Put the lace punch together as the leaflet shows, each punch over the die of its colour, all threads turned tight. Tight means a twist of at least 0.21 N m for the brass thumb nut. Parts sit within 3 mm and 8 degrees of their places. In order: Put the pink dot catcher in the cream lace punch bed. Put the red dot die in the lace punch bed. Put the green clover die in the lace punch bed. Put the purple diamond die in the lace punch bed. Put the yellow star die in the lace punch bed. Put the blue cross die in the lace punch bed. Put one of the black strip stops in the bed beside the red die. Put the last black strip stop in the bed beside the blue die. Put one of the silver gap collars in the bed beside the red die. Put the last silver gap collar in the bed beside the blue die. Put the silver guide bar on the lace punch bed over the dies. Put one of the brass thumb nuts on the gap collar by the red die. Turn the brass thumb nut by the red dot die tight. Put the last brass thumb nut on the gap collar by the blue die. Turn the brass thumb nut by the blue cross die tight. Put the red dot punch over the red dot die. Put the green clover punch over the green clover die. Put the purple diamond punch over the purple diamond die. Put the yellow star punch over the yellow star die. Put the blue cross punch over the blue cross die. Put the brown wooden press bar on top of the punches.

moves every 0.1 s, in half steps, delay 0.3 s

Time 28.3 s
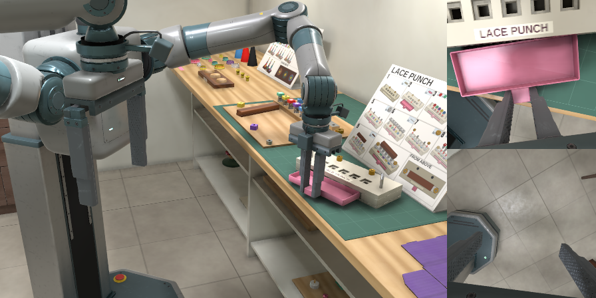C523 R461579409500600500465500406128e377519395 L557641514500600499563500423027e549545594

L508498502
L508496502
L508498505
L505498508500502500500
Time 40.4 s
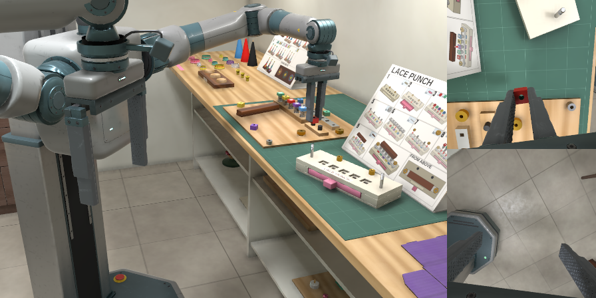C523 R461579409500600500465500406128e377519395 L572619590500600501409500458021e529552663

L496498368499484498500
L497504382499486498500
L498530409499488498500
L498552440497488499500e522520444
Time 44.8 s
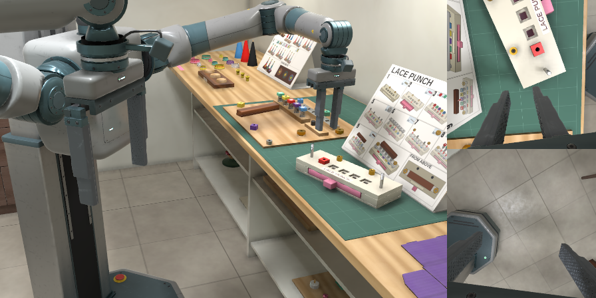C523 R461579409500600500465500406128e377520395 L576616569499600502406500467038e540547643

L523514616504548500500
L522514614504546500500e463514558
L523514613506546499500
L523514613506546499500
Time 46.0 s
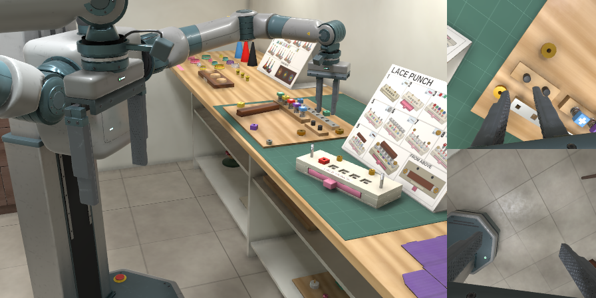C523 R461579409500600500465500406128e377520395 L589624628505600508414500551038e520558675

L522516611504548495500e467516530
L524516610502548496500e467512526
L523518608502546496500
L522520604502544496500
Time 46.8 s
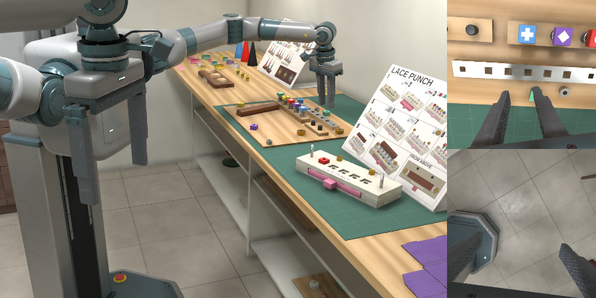C523 R461579409500600500465500406128e377520395 L598631666513599506454500589038e508563686

L499502506502502499500
hold
hold
hold
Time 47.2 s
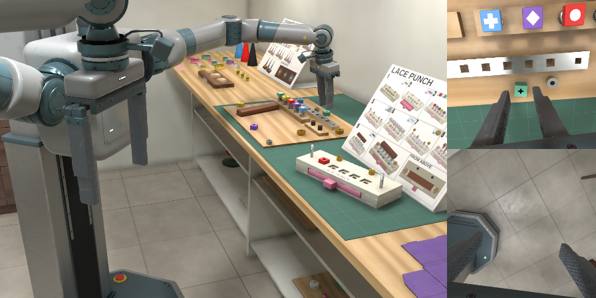C523 R461579409500600500465500406128e377520395 L599634673515599506463500593038e506565687

hold
L499496498
L500496496
hold
L498496497
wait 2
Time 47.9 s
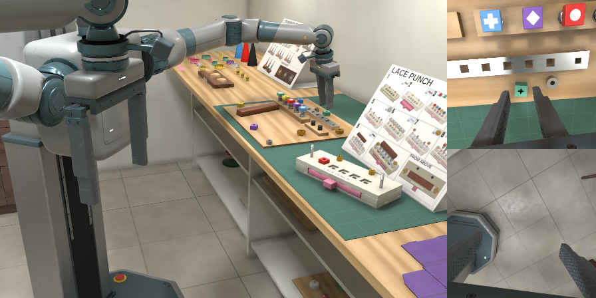C523 R461579409500600500465500406128e377520395 L599634673515599506463500593038e506564687

hold
L497510499
L497520499
L497528502
L498524501
L498518501
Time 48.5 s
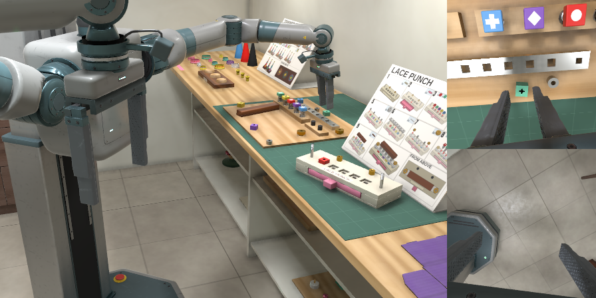C523 R461579409500600500465500406128e377520395 L599634672515599506463500593038e506565687

L497512499
hold
hold
hold
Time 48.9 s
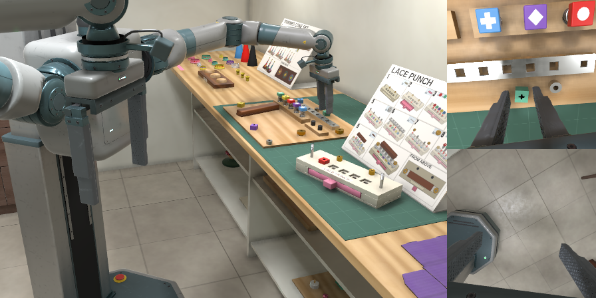C523 R461579409500600500465500406128e377520395 L599638672515599506463500593038e507566687

L499498498500500500462
hold
hold
hold
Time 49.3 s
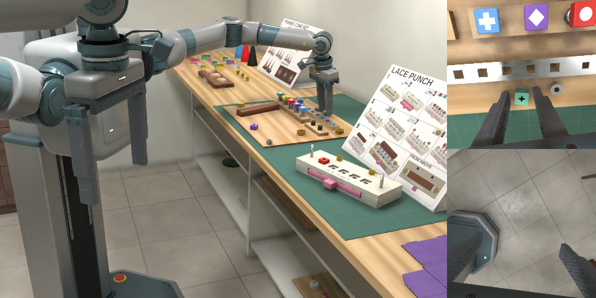C523 R461579409500600500465500406128e377520395 L599639672515599506463500593038e507566687

L497494499
L497474495
L495452484500496500500
L491444451500482500500
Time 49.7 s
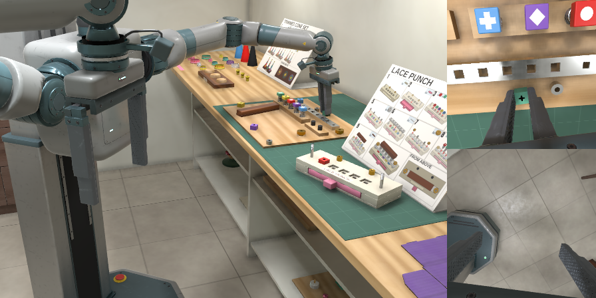C523 R461579409500600500465500406128e377520395 L599639672514599506463500593021e507566687

L485450420500468500500
L482466396500458500500
L479478388500456500500e532478473
L478486386498454501500e541482467
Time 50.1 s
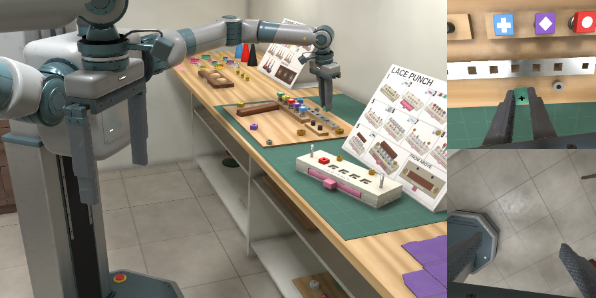C523 R461579409500600500465500406128e377520395 L599633668514599507457500590021e507565687

L477490384498454501500e544478461
L477492384498454501500e550482455
L479492383500454500500
L479488383500454500500
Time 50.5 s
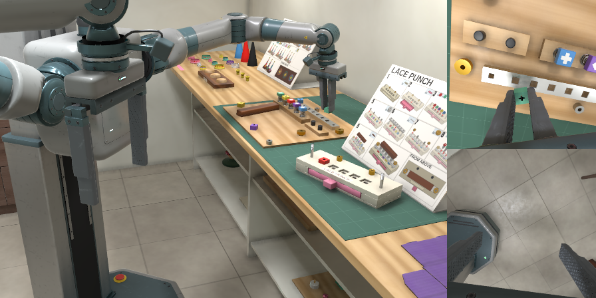C523 R461579409500600500465500406128e377520395 L596629648512599511435500576021e512562683

L477492384500454500500
L477492384497454499500
L479492383497454499500
L479490383497454499500
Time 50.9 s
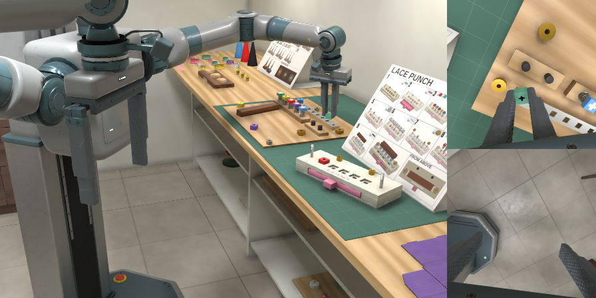C523 R461579409500600500465500406128e377520395 L592628628509599514416500555021e520559675

L478490382500454500500e554480421
L476490383500454500500e552480418
L476492383500454500500e550482414
L477492384498454501500e548488411
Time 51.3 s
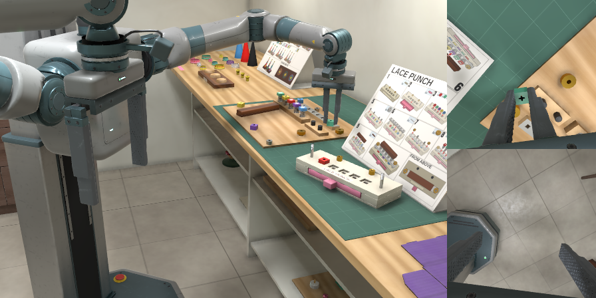C523 R461579409500600500465500406128e377520395 L589627608505599515404500530021e529557664

L479492383498454501500e544488409
L479490383499454498500
L479490383499454498500
L477490384499454498500
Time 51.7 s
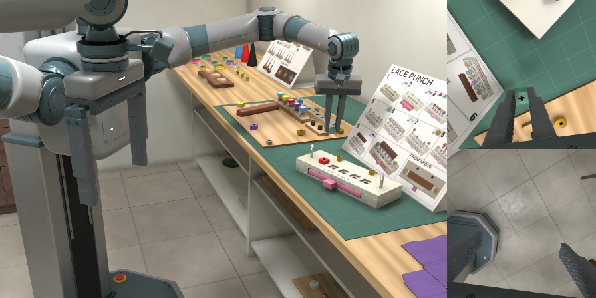C523 R461579409500600500465500406128e377520395 L585626587500599516400500502021e538553649

L479492383500454500500
L479494383500456500500
L479496383498456501500
L480506392497458499500e517498407
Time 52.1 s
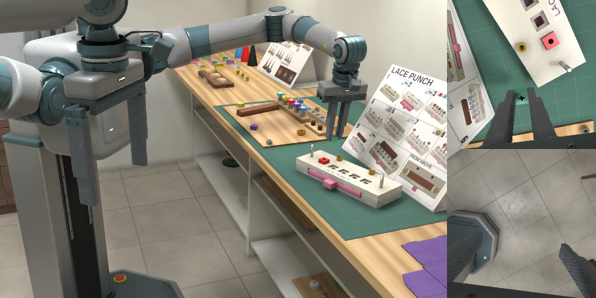C523 R461579409500600500465500406128e377520395 L582624566496599516403500474021e545551633

L480516404499460498500
L486524433499472498500
L491526463499484498500
L497520488497492499500
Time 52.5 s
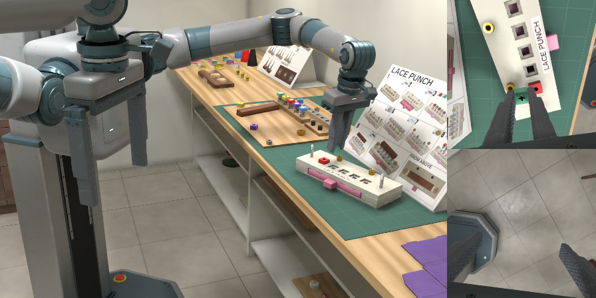C523 R461579409500600500465500406128e377520395 L579625546492599514414500450021e549551616

L499510498
hold
L498498501
hold
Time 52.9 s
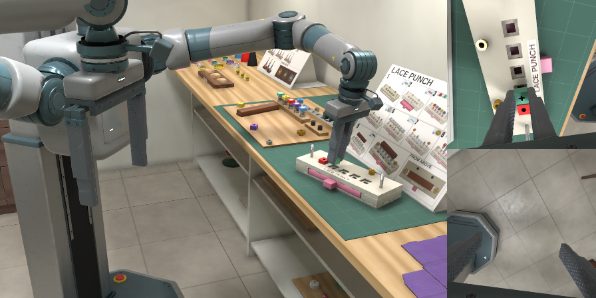C523 R461579409500600500465500406128e377520395 L577629539491599513419500441021e550552609

hold
hold
L499498506
hold
L499498506
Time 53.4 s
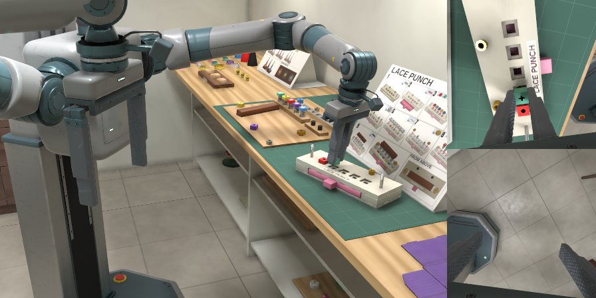C523 R461579409500600500465500406128e377520395 L577629539491599512420500441021e550553609

hold
hold
hold
L499504503
L499508503
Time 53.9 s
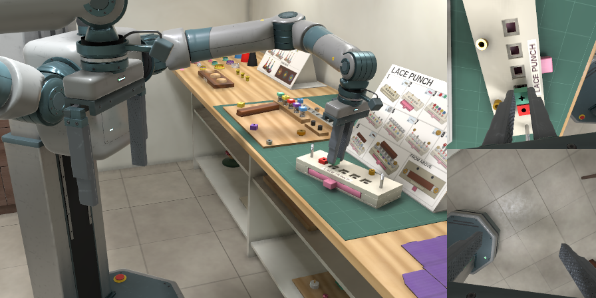C523 R461579409500600500465500406128e377520395 L577629540491599512420500441021e550553609

L499514503
L501516502
L499518503
L499516503
L499512503
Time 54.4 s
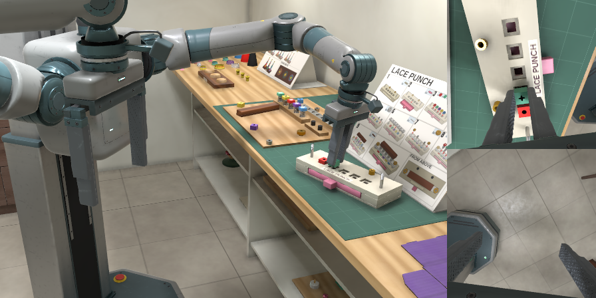C523 R461579409500600500465500406128e377520395 L577631540491599512420500441021e550554609

hold
hold
L499498503
hold
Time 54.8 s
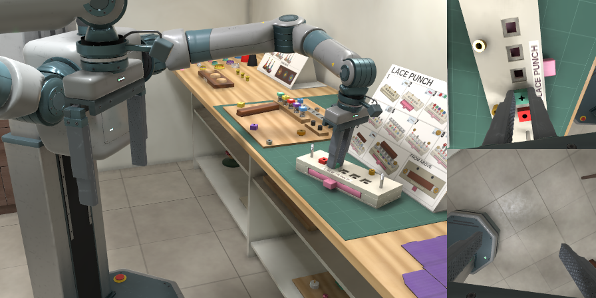C523 R461579409500600500465500406128e377520395 L578633540491599512420500441021e550555609

hold
hold
hold
hold
hold
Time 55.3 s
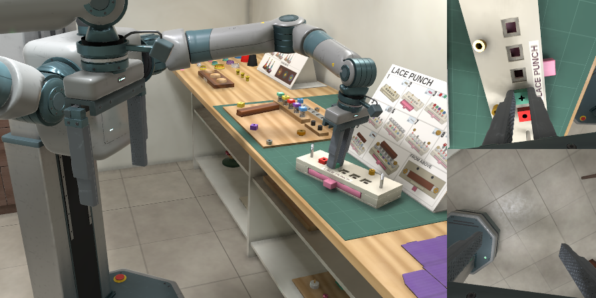C523 R461579409500600500465500406128e377520395 L578633540491599512420500441021e550555609

hold
L499498503500500500517
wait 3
L498494501
L497472502
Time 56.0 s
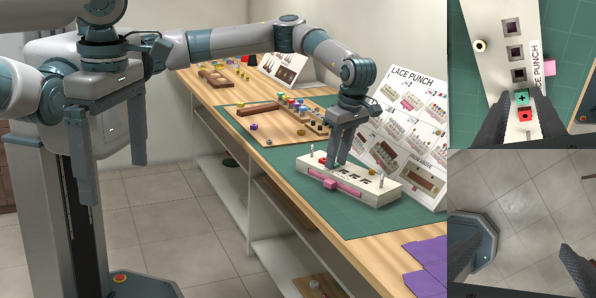C523 R461579409500600500465500406128e377520395 L578633540491599512420500441038e550555609

L494448509
L485428528500496500500
L471426556499492498500
L457448586498486497500
L448474606496484498500
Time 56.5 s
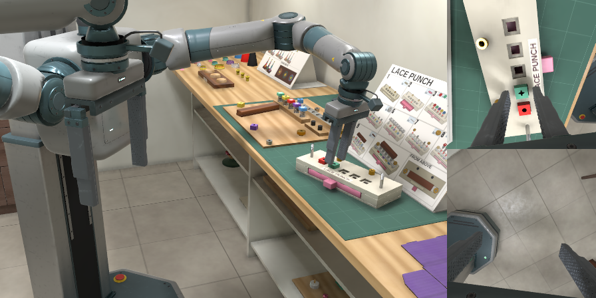C523 R461580409500600500465500406128e377520395 L577628540491599512420500441038e550553609

L442496614496482498500
L438506616496482498500
L438510616496480498500e452510627
L438510619496480498500e444510625
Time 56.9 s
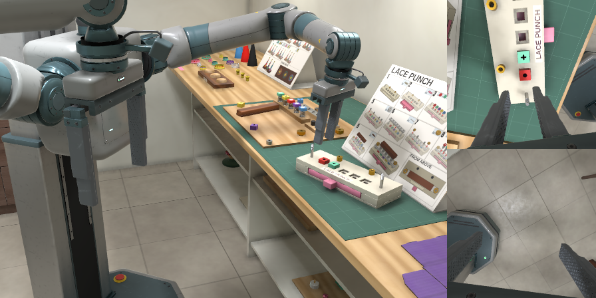C523 R461579409500600500465500406128e377520395 L570620554492599510424501434038e547548625

L438510619496480498500
L438512619497482499500
L439512618496482498500
L439510618498482497500
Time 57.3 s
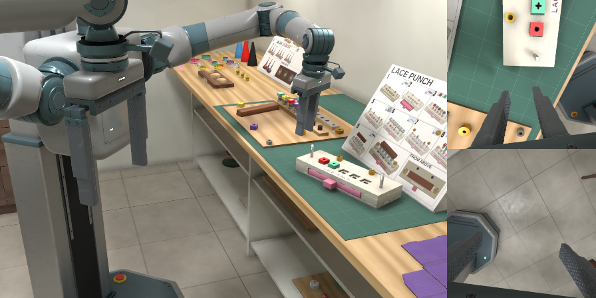C523 R461579409500600500465500406128e377520395 L560621575494600507433501426038e538549648

L438510616498480497500
L438510616498480497500
L438510616499482498500
L439510618498482497500
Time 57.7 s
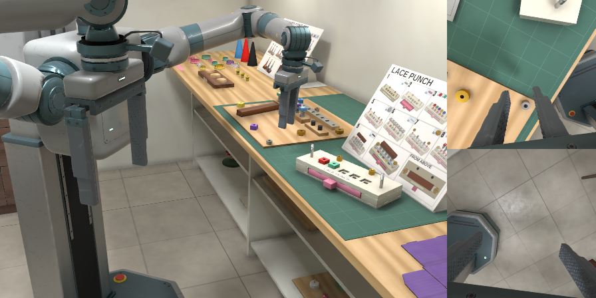C523 R461579409500600500465500406128e377520395 L549623595495600504441500419038e524554670

L439512618498482497500
L440514615498482497500
L446524602501482497500
L456532584501486497500
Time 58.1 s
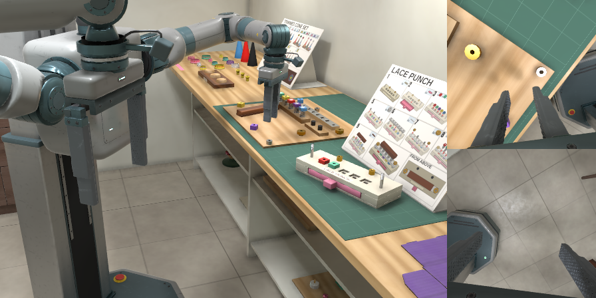C523 R461579409500600500465500406128e377520395 L539625615498600501451500413038e505562688

L471536556501490497500e427534527
L481532531
L491520513
hold
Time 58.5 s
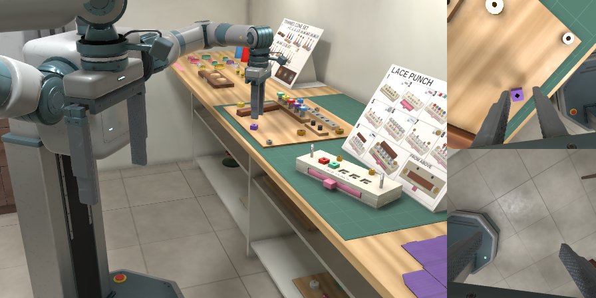C523 R461579409500600500465500406128e377520395 L530630632500600500460500409038e483571700

hold
hold
hold
hold
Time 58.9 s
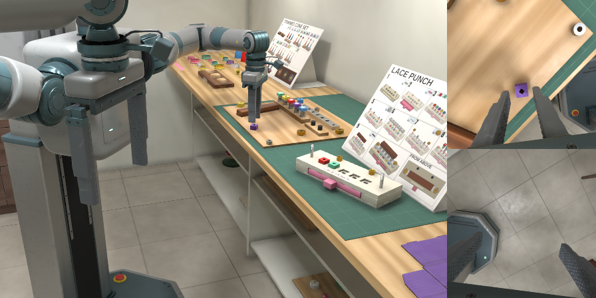C523 R461579409500600500465500406128e377520395 L528634635500600500461500408038e477574702

L499498498500498500500
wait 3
L500512500
L500524500
L498530501
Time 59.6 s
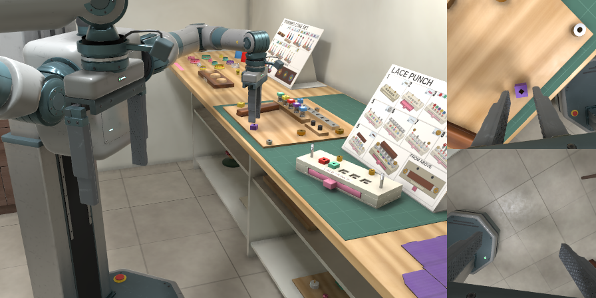C523 R461579409500600500465500406128e377520395 L528634635500600500462500408038e477573701

L497526499
L498520501
L497514499
hold
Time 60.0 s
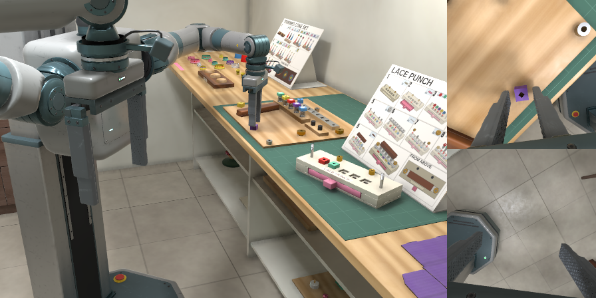C523 R461579409500600500465500406128e377520395 L529637635500600501462500408038e477573701

hold
hold
L500498500500498500462
hold
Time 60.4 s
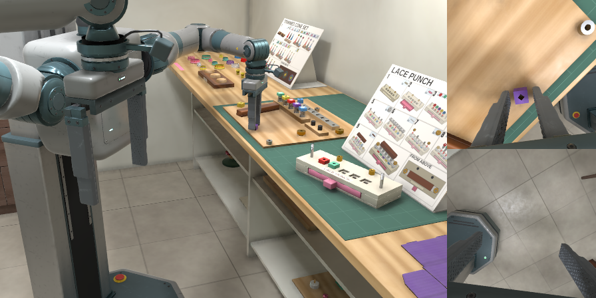C523 R461579409500600500465500406128e377520395 L528640634500600500462500408038e477573702

hold
L498498501
L497494499
L501476494
L509456480500502500500
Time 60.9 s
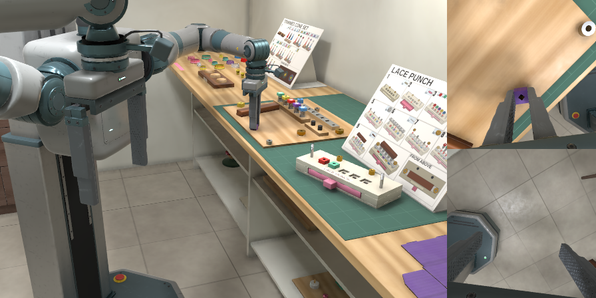C523 R461579409500600500465500406128e377520395 L529640634500600500462500407021e477573701

L525446449500508500500
L542446417500514500500
L555452395500518500500
L559460383498518501500e632438425
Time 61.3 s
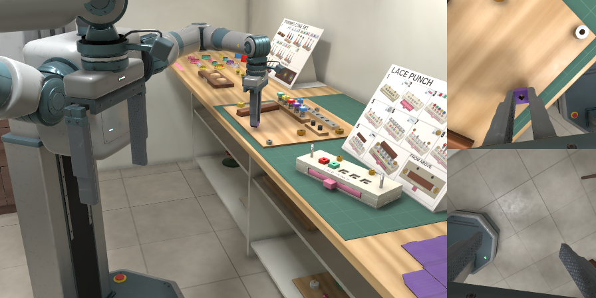C523 R461579409500600500465500406128e377520395 L530636633500600500462500408021e479573701

L560468380498518501500e628438415
L561470379499518498500
L561474379499518498500
L563476378499518498500
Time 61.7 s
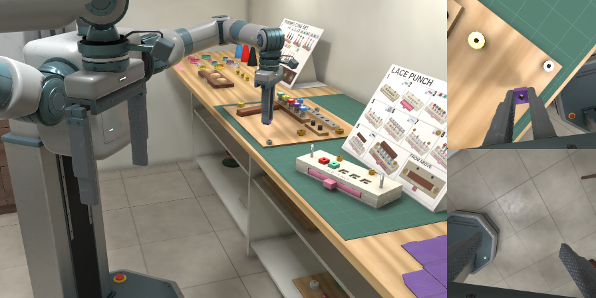C523 R461579409500600500465500406128e377519395 L539628615499600501453500412021e499565692

L561476379499518498500
L560476377497520499500
L560474377497520499500e579464385
L561476379499518498500
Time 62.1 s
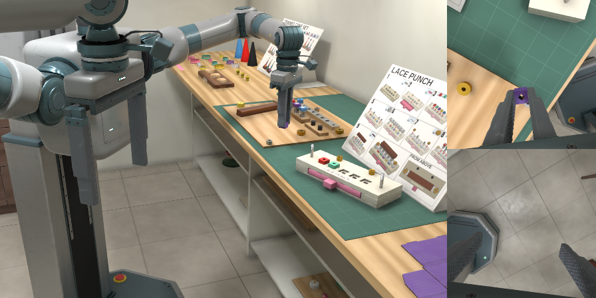C523 R461579409500600500465500406128e377520395 L550624594499600501443500418021e519555675

L563474378499518498500
L563476378499518498500
L563480378499518498500
L562486381498518497500
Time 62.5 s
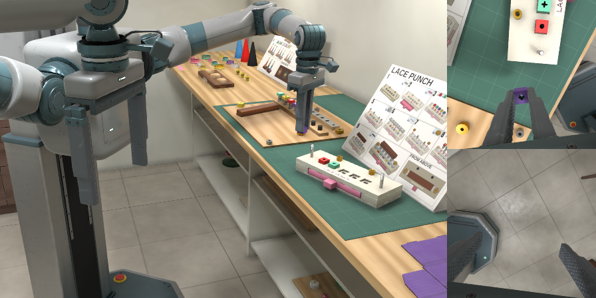C523 R461579409500600500465500406128e377520395 L562620572499600501434500425021e534549655

L562500381498518497500e539498374
L560516385498518497500e533508376
L552542402499518498500e527522389
L540562425499514498500
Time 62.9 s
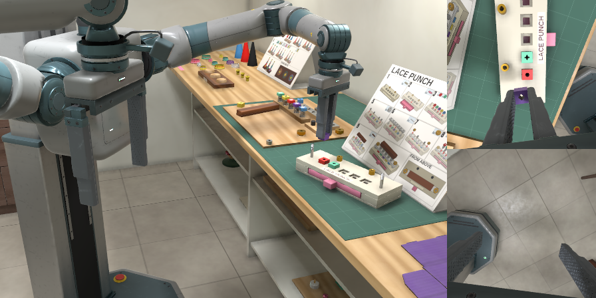C523 R461579409500600500465500406128e377520395 L573617551499600501426500432021e544547633

L526564458499510498500
L513552483
L503530498
hold
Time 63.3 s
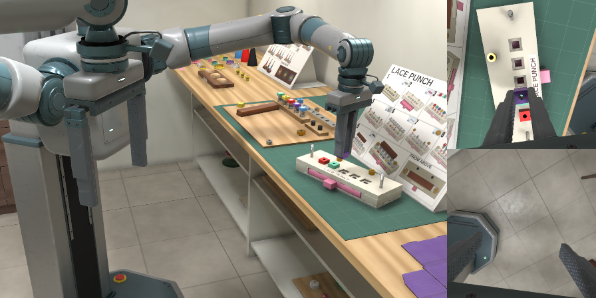C523 R461580409500600500465500406128e377520395 L581624534499600501420500440021e549549613

hold
hold
hold
hold
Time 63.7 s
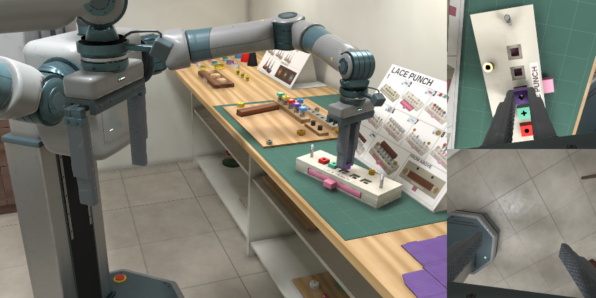C523 R461579409500600500465500406128e377520395 L583630532500600500419500441021e550553610

L499498506
hold
L499498506
hold
hold
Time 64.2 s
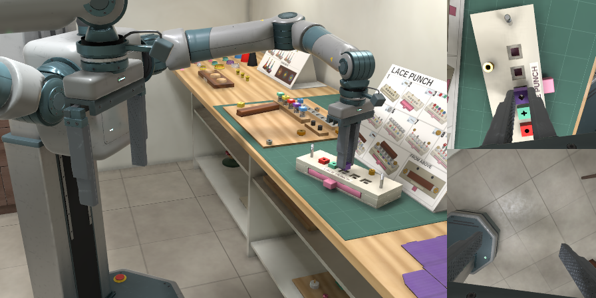C523 R461579409500600500465500406128e377520395 L583630533500600500419500441021e550553610

hold
L499502503
L499504503499498498500
L499510503
L498514501
L498518501
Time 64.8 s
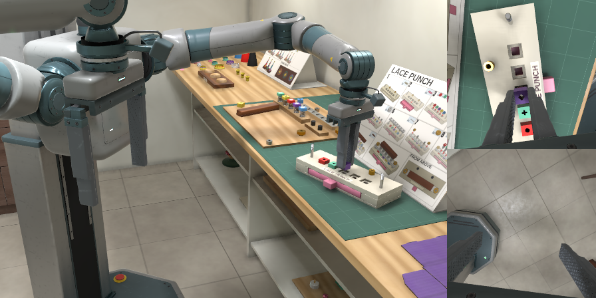C523 R461579409500600500465500406128e377520395 L583630533500600500419500441021e550553611

L498518501
hold
hold
hold
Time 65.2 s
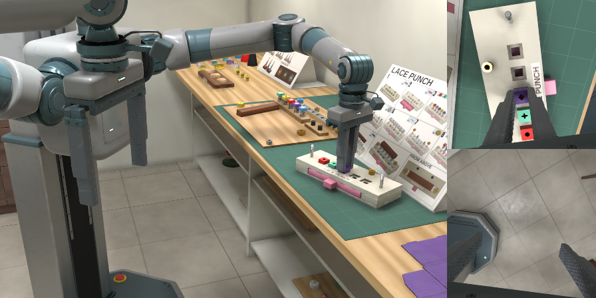C523 R461579409500600500465500406128e377520395 L583633533500600500420500440021e550555611

L499502503500500500517
hold
hold
hold
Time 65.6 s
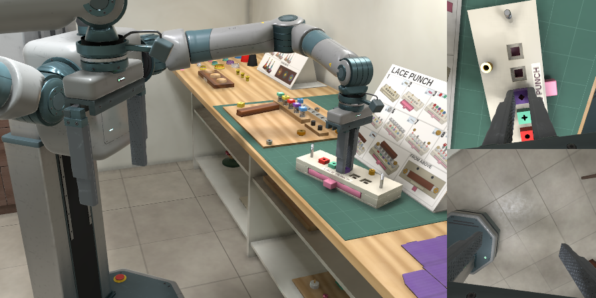C523 R461579409500600500465500406128e377520395 L583634533500600500420500440023e550555611

L499494503
L498472504
L495446510
L484428538
L472430572500496500500
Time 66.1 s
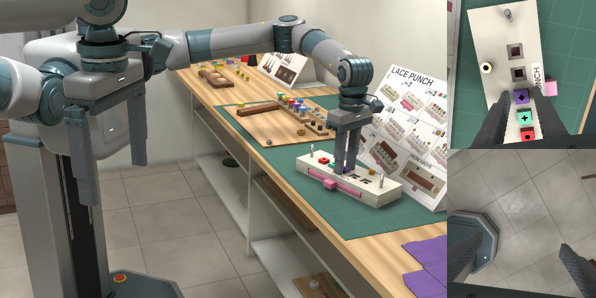C523 R461579409500600500465500406128e377520395 L583634533500600500420500440038e550556611

L461448604498494501500
L456468622498494501500
L451488630499494503500e461492623
L451498632501492502500e456500622
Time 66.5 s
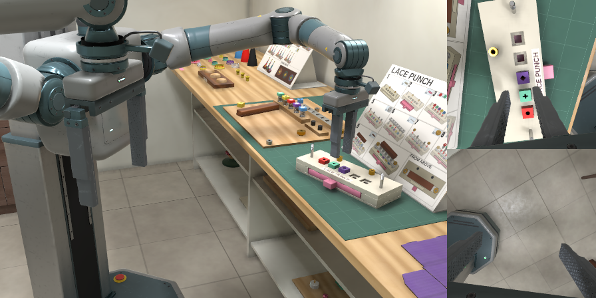C523 R461580409500600500465500406128e377520395 L580623540501600500420501440038e549550617

L450504631501492502500e450508621
L450506631501492502500e443514620
L449508633501492502500
L449508633501492502500
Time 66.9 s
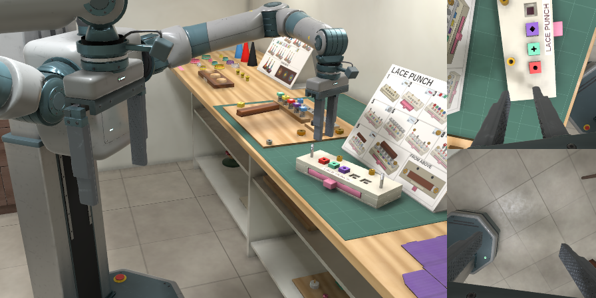C523 R461579409500600500465500406128e377520395 L572621562501600499423500436038e542549639

L449508633501494502500
L450510631501494502500
L450510631501494502500
L450508631501492502500
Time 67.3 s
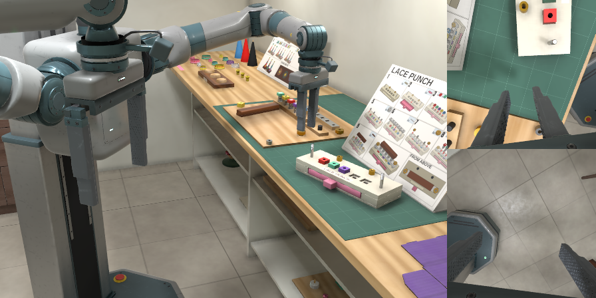C523 R461579409500600500465500406128e377520395 L563622585501600499426500433038e531552661

L450508631501492502500
L450508631503492501500
L448508629503494501500
L448508629500492500500
